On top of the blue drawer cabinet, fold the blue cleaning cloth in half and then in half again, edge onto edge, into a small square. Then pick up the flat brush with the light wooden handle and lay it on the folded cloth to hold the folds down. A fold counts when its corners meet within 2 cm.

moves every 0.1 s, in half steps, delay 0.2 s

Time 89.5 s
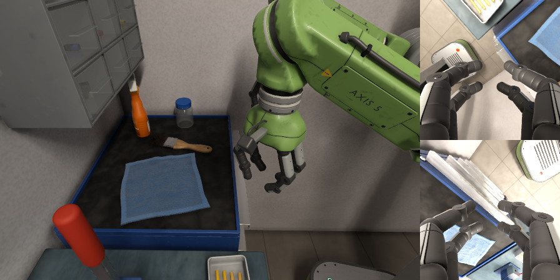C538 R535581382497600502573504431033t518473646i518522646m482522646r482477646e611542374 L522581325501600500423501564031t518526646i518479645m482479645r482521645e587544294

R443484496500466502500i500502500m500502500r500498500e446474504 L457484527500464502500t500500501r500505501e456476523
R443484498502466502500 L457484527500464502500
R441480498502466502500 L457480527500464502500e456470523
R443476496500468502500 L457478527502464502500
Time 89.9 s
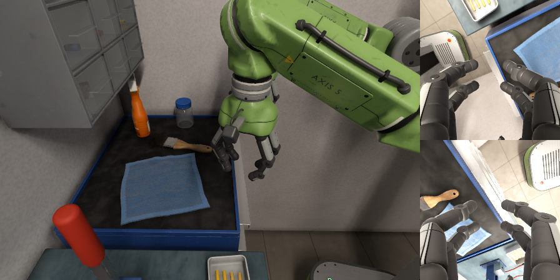C538 R523578381496600502588504452034t518474646i518525646m482525646r482475646e600536374 L512578331500600499409501541035t518526647i518475647m482475647r482525646e578539299

R445474496500466504500 L457476527502464502500
R445476496502466504500 L457476527500464502500
R443474496502466504500 L457474527500464502500
R443474496500466502500 L457474527500464502500
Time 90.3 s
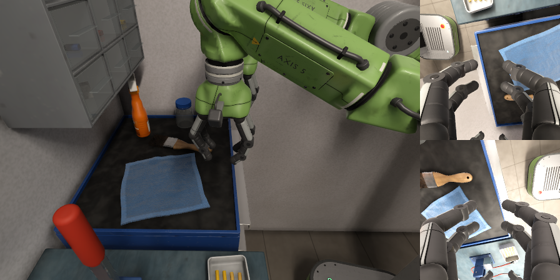C538 R508573381495600502597506478035t518474646i518525646m482525646r482475646e589528374 L500573338500600499401500513035t518525647i518475647m482475647r482525646e568532304

R445474498500468502500 L459474527500464502500
R451476497500470502500 L462476524502468502500
R460480498500474504500 L468480520502472500500
R470484497502480504500 L475484515500478500500
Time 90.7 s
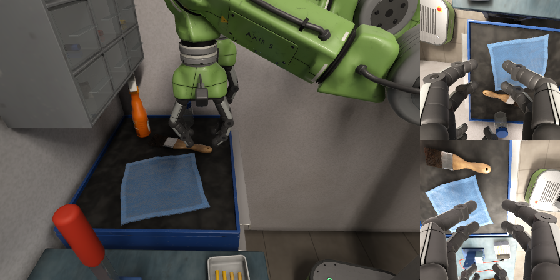C538 R498569380495600501600505498035t518474646i518525646m482525646r482475646e578518374 L492569343500600499400500491035t518525647i518475647m482475647r482525646e560523309

R480486498502486502500 L485486510500484502500
R490490499500492502500 L494490505500490502500
hold
Re492518501 Le496492500
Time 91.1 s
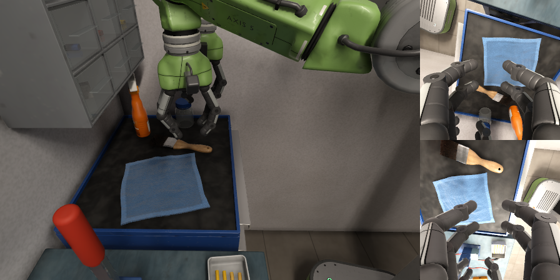C538 R492567380493600501599506510035t518474646i518525646m482525646r482475646e574512375 L487567346501600499402501478035t518525647i518475647m482475647r482525646e556516311

hold
hold
hold
hold
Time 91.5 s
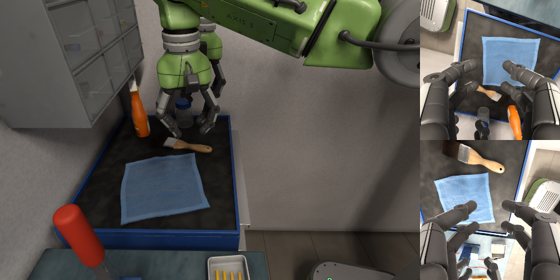C538 R492566380493600501599507510035t518474646i518525646m482525646r482475646e574515375 L487567346500600499402500478035t518525647i518475647m482475647r482525646e556516311

hold
R508498497 L510498495
L511496495
hold
hold
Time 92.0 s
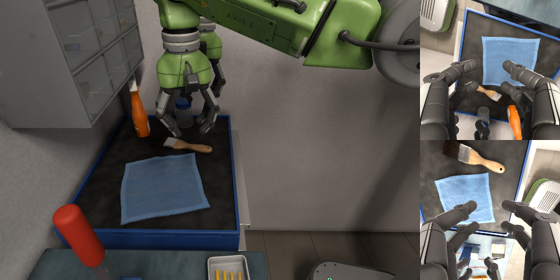C538 R492566380493600501599507510035t518474646i518525646m482525646r482475646e574515375 L488567346500600500402500478035t518525647i518475647m482475647r482525646e556517311

hold
L506500497
R506504499 L506504497
R506514499e494514501 L506514497e498518500
R504528500e494510501 L506528497e496532500
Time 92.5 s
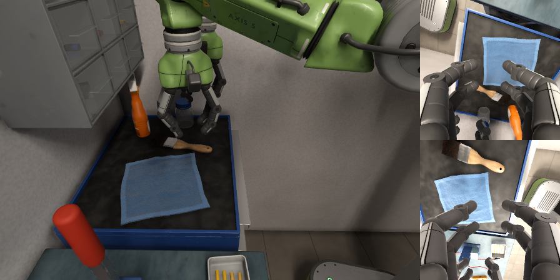C538 R492567380493600501599507510035t518474646i518525646m482525646r482475646e574515375 L488567346500600500402500478035t518525647i518475647m482475647r482525646e556517311

R504538500e494538501 L504540498e496540500
R504544500e494554501 L502546498e498542500
R506560499e494562501 L506558497e500550498
R504554500e494548501 L506552497e500548498
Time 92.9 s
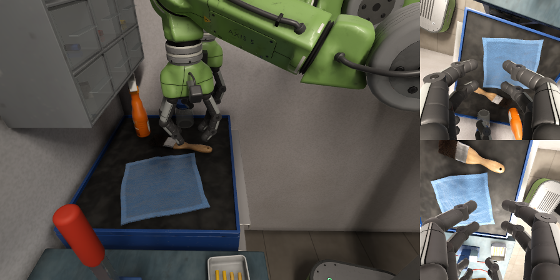C538 R492573380493600501599507510035t518474646i518525646m482525646r482475646e574524375 L488574346500600499402500478035t518525647i518475647m482475647r482525646e556526311

R504548498e494546501 L506548497e498546500
R504542498e494544501 L506544497e498542500
R504542500e494540501 L506542497e498540500
R504538500e494536501 L504538498e498536500
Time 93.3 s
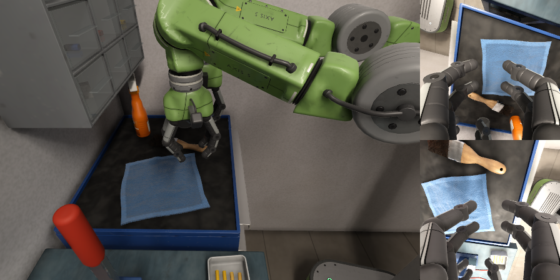C538 R492585380493600501599507510035t518474646i518525646m482525646r482475646e574535375 L488585346500600499402500478035t518525647i518475647m482475647r482525646e556537311

R506538499e494538501 L504540498e498538500
R506540499e496540500 L504540498e498538500
R504542500e494540501 L506540497e498538500
R504538500e494538501 L504538498e498536500
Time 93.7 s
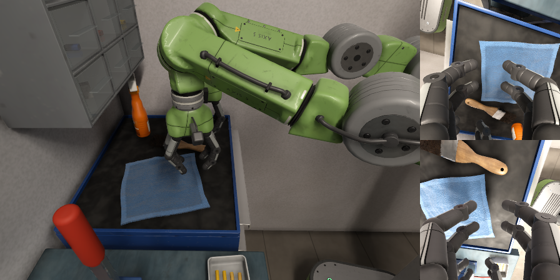C538 R492594380493600501599507510035t518474646i518525646m482525646r482475646e574543375 L488594346500600500402500478035t518525647i518475647m482475647r482525646e556545311

R504538498e494538501 L504540498e498538500
R504540498e494540501 L506540497e498540500
R504540500e494538501 L506538497e498538500
R504536500e496536500 L504536498e498534500
